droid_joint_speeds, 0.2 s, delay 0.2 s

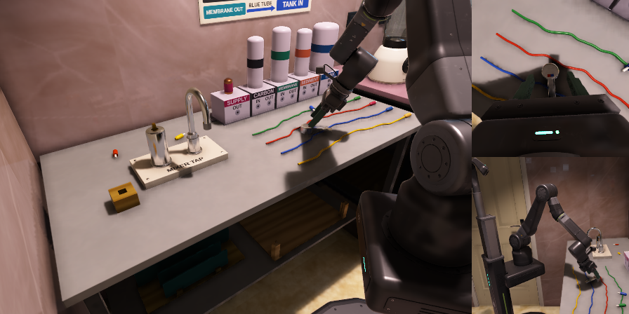R joints 71 48 84 44 43 -98, 293 -486 52, 52 -3 -86, -6 -100 0, 67. Torso joints 473. Camera 304 457 485, 23 -81 -54, -97 -26 -3

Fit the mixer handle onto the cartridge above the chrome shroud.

[-0.03, 0.06, -0.03, 0.02, -0.03, -0.01, 0.39, 0.000]
